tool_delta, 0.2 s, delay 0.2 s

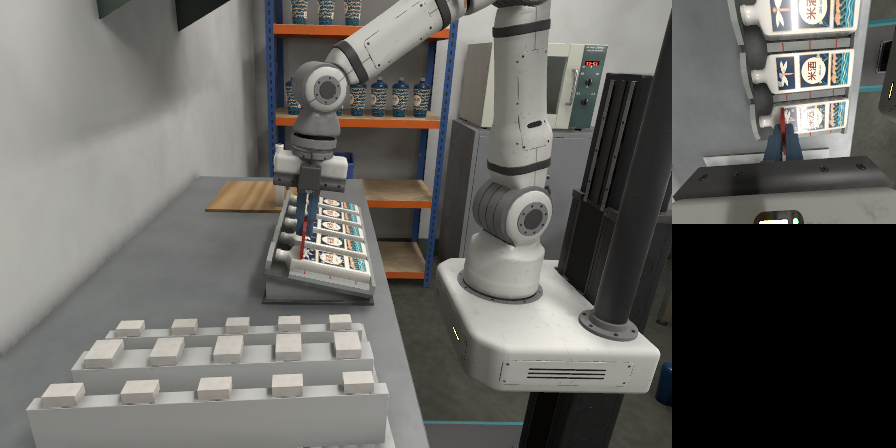R -45 265 686, -10 100 0, 99 10 2, 4. Base. Camera 383, 1 35 94, 100 -2 0

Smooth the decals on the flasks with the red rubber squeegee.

R501533509496500500496 B500500500
